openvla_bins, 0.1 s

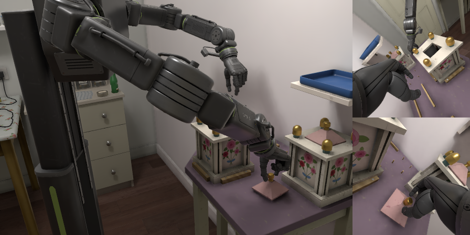R 271 164 878, 6 93 37, 83 -25 49, 19, tips 13 17 104, 13 61 105, 6 36 62, -8 34 55, -18 33 50. L 202 -95 1092, 7 92 38, -36 -33 87, 19, tips 13 -17 104, 13 -62 105, 5 -36 62, -8 -34 56, -18 -33 50. Base. Camera 555, -6 -93 -37

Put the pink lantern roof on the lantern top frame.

128 128 128 128 128 128 32 128 132 128 128 123 128 128 128 128 128 128 128 128 128 128 128 128 128 128 128 128 63 128 128 128 128 128 128 128 128 128 128 128 128 128 128 128 128 128 128
